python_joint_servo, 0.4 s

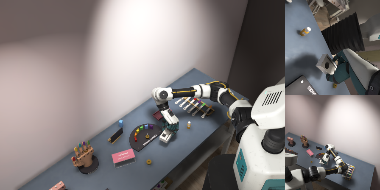R joints 4 66 103 109 -107 -135, 319 -383 87, 22 34 -91, -85 53 -1, 28, tips 15 16 124, 15 74 125, 6 44 65, -10 41 57, -21 41 52. Torso joints 320. Base. Camera 411 499 1262, 4 -71 -71, -100 -1 -4
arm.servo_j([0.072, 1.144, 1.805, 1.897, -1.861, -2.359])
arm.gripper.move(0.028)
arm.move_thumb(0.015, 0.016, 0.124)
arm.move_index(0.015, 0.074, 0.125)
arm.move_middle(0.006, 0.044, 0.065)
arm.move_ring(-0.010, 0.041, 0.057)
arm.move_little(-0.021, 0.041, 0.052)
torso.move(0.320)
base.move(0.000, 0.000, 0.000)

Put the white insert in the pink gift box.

arm.servo_j([0.073, 1.167, 1.811, 1.925, -1.853, -2.355])
arm.gripper.move(0.013)
arm.move_thumb(0.015, 0.031, 0.122)
arm.move_index(0.017, 0.060, 0.122)
arm.move_middle(0.006, 0.045, 0.063)
arm.move_little(-0.022, 0.042, 0.051)
